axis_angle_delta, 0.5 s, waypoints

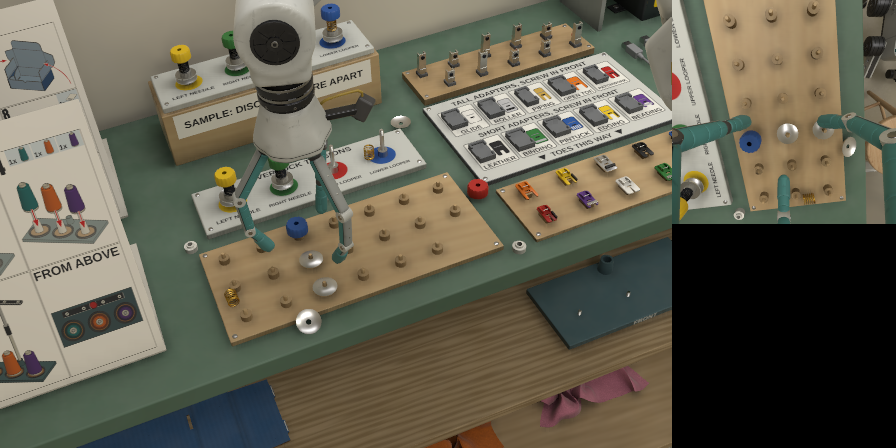R 308 -575 46, 0 0 -100, 49 87 0, 86, tips 0 -49 200, 43 25 200, -43 24 200. Base. Camera 368 112 732, -10 -71 -70, -97 22 -9

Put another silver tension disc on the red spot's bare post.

position: -0.1 1.1 -0.7; rotation: 0.01 0.00 1.00 19.4; gripper: 4.1; thumb: 0.0 2.4 -3.3; index: -2.1 -1.2 -3.2; middle: 2.1 -1.1 -3.2
base: 0.0 0.0 0.0
